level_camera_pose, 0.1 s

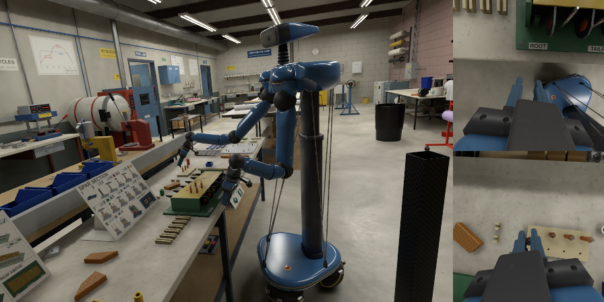R -397 556 1891, -47 88 0, -1 0 100, 13. L -55 575 1234, -31 94 14, 40 0 91, 26. Base. Camera 1434, -2 25 97, 100 9 0
R401639723453588500499500600013 L486644558469594514540500591026 B500500500

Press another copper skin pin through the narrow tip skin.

R406635714453588500499500600000
